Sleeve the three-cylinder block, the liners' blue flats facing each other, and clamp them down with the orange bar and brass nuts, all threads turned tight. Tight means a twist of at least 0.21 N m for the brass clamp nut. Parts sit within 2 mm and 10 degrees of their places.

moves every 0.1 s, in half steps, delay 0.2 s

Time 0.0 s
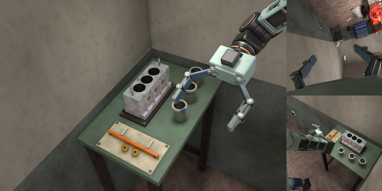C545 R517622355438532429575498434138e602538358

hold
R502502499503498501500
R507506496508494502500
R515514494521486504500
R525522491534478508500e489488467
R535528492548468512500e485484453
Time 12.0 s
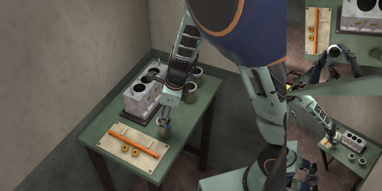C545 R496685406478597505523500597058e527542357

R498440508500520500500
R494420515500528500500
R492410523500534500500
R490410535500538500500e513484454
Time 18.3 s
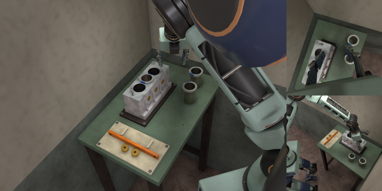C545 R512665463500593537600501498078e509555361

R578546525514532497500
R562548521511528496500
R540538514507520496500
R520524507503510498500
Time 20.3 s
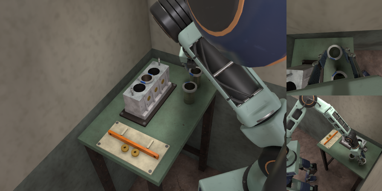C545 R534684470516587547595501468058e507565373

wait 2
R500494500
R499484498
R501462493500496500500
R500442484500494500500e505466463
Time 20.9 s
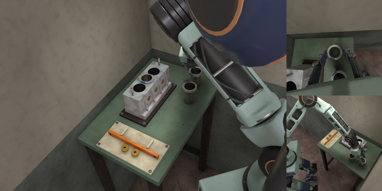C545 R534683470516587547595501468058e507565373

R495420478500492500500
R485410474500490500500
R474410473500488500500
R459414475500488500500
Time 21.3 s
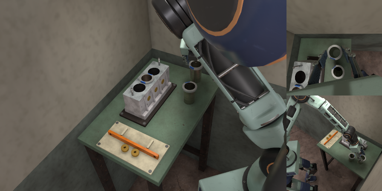C545 R533670467513587548596501473058e508558366

R443420479502488499500
R429428484502488499500
R418444488500488500500e478500457
R410460495500488500500
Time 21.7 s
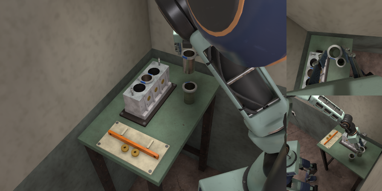C545 R523652461509587549598501482058e510550352

R404480501500488500500
R405498507500488500500
R413514512501488502500
R427524513503490501500
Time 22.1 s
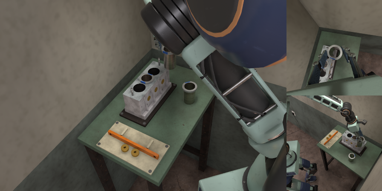C545 R504645461505587549600500490058e504551345

R451520511503492501500
R473512506
R490504503
R498500501500498500500
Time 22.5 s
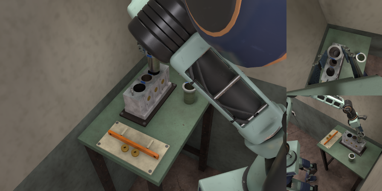C545 R490649463501587550600500497058e499556347

hold
hold
hold
R502502499
R503506498499502503500
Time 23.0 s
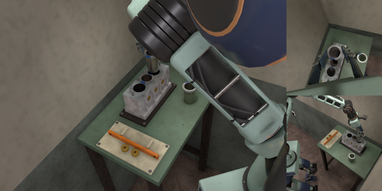C545 R489650464501587550600501498058e499557347

R503508498
R502508499500502500500
R502508499
R500506500
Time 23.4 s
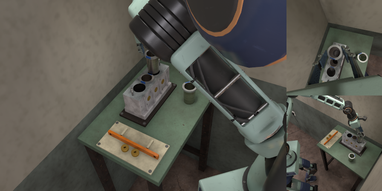C545 R489651463500587549600502497058e499557348

R502504499
R502504499
R500504500
R500504500
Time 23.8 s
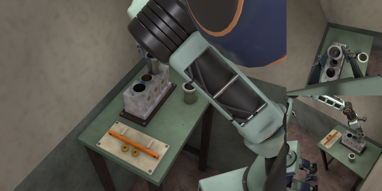C545 R490653463501587549600501496058e498558348

hold
R501502497
hold
hold
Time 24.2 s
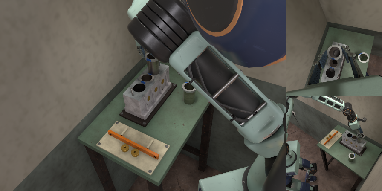C545 R489654463501587550600502496058e498558349

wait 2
R502506499
R502516499
R500532500
R500544500e486520512
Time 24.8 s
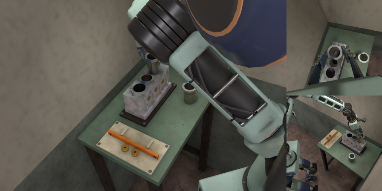C545 R489655463500587550600502496058e498558349

R500550500e485520515
R502550499e491518517
R502544499
R500534500
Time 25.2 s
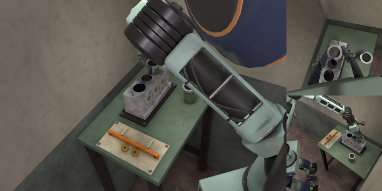C545 R489664463501587550600501496058e496561351

R499522498
R500512500500500500511
hold
hold
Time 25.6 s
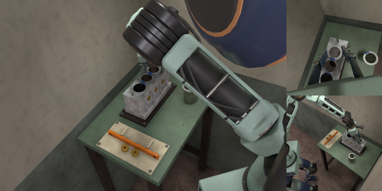C545 R489672463501587549600501496058e495564354

hold
R499500498
hold
hold
hold
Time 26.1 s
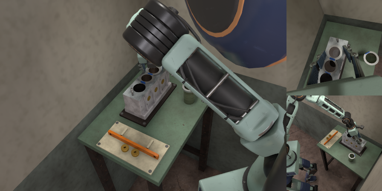C545 R490672463501587550600501496069e495565355

R500496500
R502488499
R511476496500492500500
R526468490500484500509
R549468482498472501500
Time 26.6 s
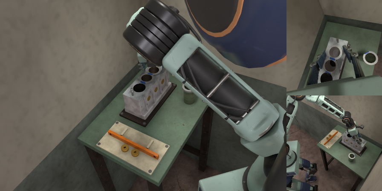C545 R490671463500587550600501497069e495564354

R567474472497462499500
R578486468497454499500e635426528
R579500465497452499500e628448529
R574518468499454498500e609470531
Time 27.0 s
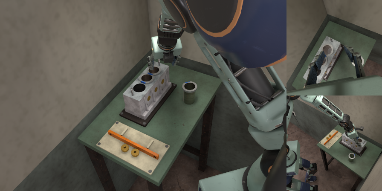C545 R501665458489587548598501520078e513550357

R570530470499454498500e591486536
R563540474499456498500e576500542
R556550478499456498500e563512547
R543548483499464498500
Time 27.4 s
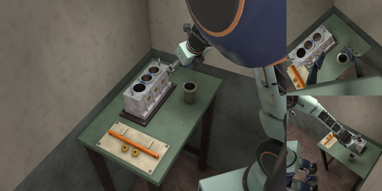C545 R517669451475588541585500552078e537542364

R525536488500476500500
R510520494500486500500
hold
hold
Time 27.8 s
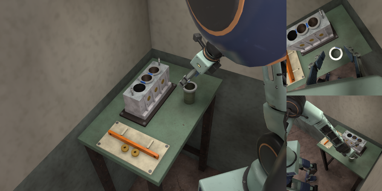C545 R525678448466588534571500570078e548545372

hold
R502512499500502500500
R502524499501504497500
R502528499
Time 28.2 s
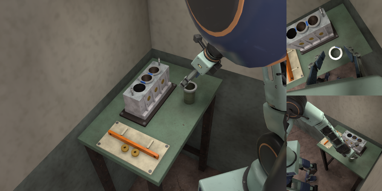C545 R525679448466588534570500571078e548546373

R502522499500502500500
R502512499
hold
hold
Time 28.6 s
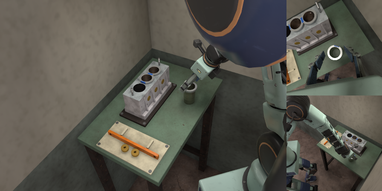C545 R526684448468588534572499569078e549548376

R500500500500500500467
hold
hold
hold
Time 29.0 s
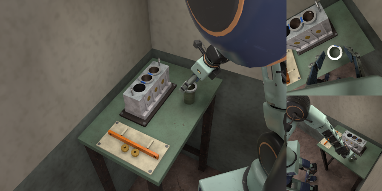C545 R525684448467588534572499569072e549548377

hold
hold
hold
hold
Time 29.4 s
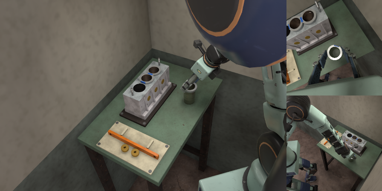C545 R526684448467588534572500569058e549548377

R500494500
R498484501500502500500
R496462500500508500500
R492438498500516500500
R484416495500524500500
R475408496500528500500
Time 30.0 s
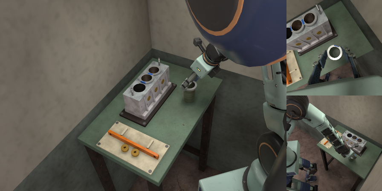C545 R525680448468588535574500568058e548546374

R461414496500528500500
R451424495500528500500
R441434492500528500500
R431442490501530502500e459492443
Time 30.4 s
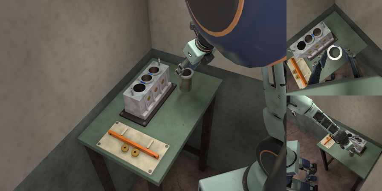C545 R520662447476588540585500552058e542538357

R422452491501530502500e453500453
R414464489501532502500e436512455
R405476486500532500500
R401486486502532499500
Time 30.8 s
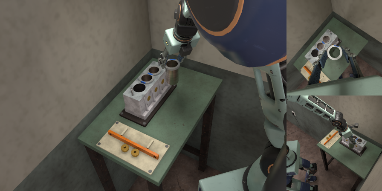C545 R505650445485588544594500533058e532536344

R403498485503532501500
R413510487501528502500
R432514489501522502500
R459514496501514502500
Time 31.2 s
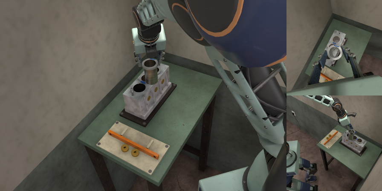C545 R485647442496588547600499509058e512544335

R479508496501508502500
hold
hold
hold
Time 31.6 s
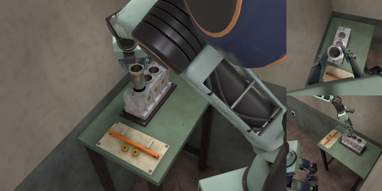C545 R474649441502588547600500497058e501551333

R500500500
R500500500
R500502500
R503506501
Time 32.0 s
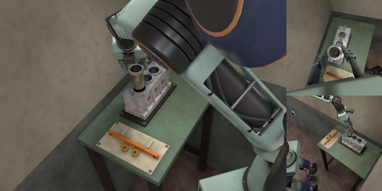C545 R474649441501588547600500497058e501551333

R503506501
R502506499
R502506499
R502506499
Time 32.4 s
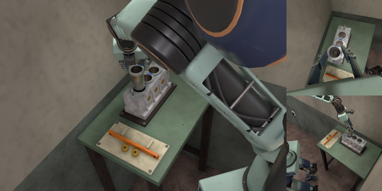C545 R474651441501588547600500497058e501551333

R500504500
R500504500
R500504500
R500504500
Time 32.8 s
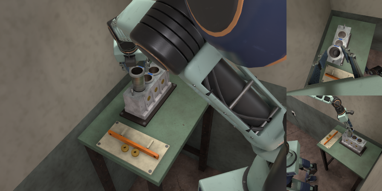C545 R474652441501588547600500497058e501552333

R499504498
R500504500
hold
hold
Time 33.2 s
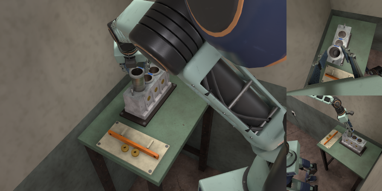C545 R474654441501588547600500497058e500552334

hold
R500508500
R500518500
R502532499
R502544499
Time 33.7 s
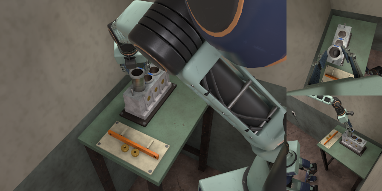C545 R474655441501588547600500497058e500552334

R499550498
R500550500
R502544499
R500534500
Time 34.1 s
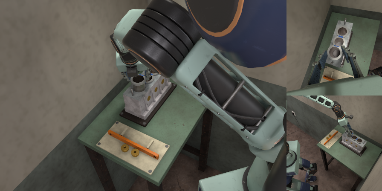C545 R474664441501588548600500497058e497556337

R500522500
R500512500500500500512
hold
hold
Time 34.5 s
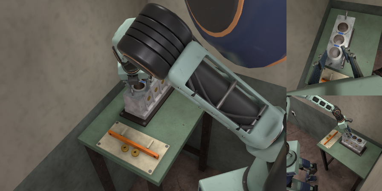C545 R474672441501588547600500497058e494559339

R500502500
hold
hold
hold
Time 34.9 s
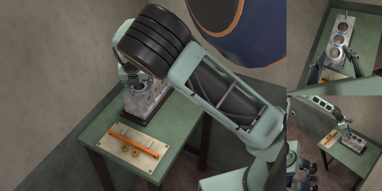C545 R474672441501588547600500497070e494559340

R500494500
R500486500
R500466496500494500500
R499448489498486501460
R496436477498476501460
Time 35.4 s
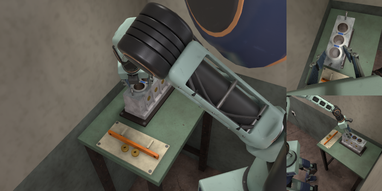C545 R474670441501588547600500497070e495558339

R494438460500466500460
R490464437499460498500
R489500422497458499460
R486534416497458499467
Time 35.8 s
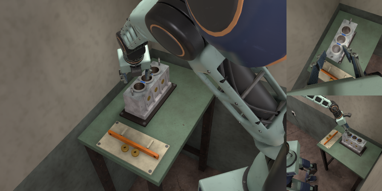C545 R473657434491588546598501518065e506547336

R488556417497458499500
R488572420497458499500
R490578423497458499500
R491580425499456498500
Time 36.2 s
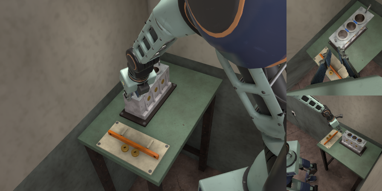C545 R471666416478589540588500548026e518540336

R490578428499456498500
R489574435497460499500
R490566444496466500500
R493544458496476500500
